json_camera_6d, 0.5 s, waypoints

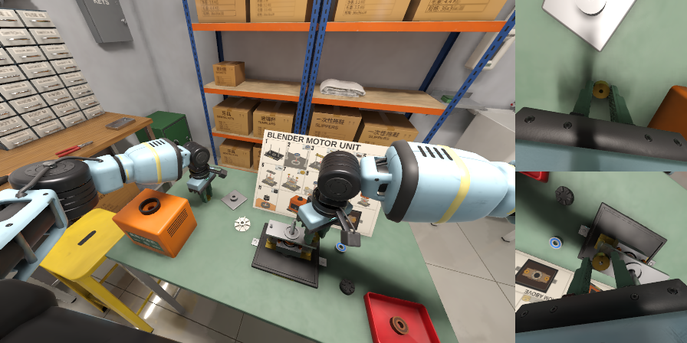R 149 168 448, 0 77 63, -92 25 -30, 32. L -206 103 700, 0 77 64, -34 60 -73, 26. Base. Head 12 40. Camera 1345, 0 -77 -64
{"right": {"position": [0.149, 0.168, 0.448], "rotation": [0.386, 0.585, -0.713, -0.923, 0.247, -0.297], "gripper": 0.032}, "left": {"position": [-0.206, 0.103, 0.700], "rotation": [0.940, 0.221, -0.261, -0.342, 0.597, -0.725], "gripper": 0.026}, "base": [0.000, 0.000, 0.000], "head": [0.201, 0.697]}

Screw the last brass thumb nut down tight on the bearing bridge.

{"right": {"position": [0.149, 0.168, 0.449], "rotation": [0.772, 0.401, -0.494, -0.636, 0.494, -0.593], "gripper": 0.032}, "left": {"position": [-0.206, 0.103, 0.700], "rotation": [0.940, 0.220, -0.261, -0.341, 0.598, -0.725], "gripper": 0.000}, "base": [0.000, 0.000, 0.000], "head": [0.201, 0.697]}
